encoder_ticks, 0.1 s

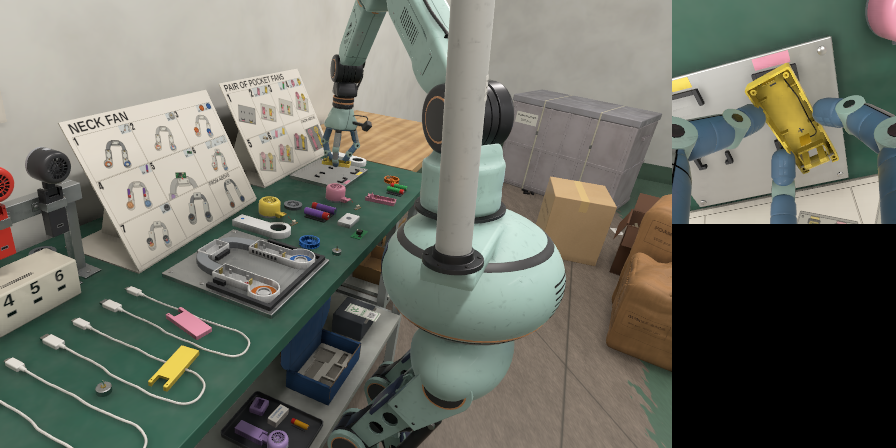R joints 40 41 93 8 43 -95, 401 -341 875, -1 4 -100, 65 76 2, 36, tips 0 -23 146, 26 15 147, -21 12 146. Torso joints 289. Base. Camera -217 847 1315, 41 -80 -44, -87 -49 8
2499,2517,3106,2144,2532,962,36,0,-23,146,26,15,147,-21,12,146,289,0,0,2048

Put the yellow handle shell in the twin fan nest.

2544,2580,2979,2135,2598,1015,20,0,-19,145,14,7,143,-17,14,145,289,0,0,2048
